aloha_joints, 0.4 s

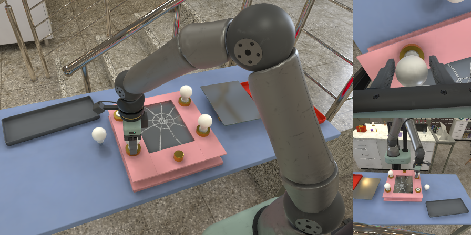R joints -37 29 -5 108 4 43 136, 449 268 967, 0 0 -100, 96 -27 0, 60. Torso joints 560. Base. Camera -72 414 1626, 62 -34 -71, -41 -91 8
[-0.653, 0.500, -0.092, 1.888, 0.065, 0.756, 2.368, 0.54, 0.560, 0.000, 0.000, 0.000]

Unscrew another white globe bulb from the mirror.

[-0.759, 0.509, -0.226, 1.887, 0.163, 0.763, 2.835, 0.39, 0.560, 0.000, 0.000, 0.000]
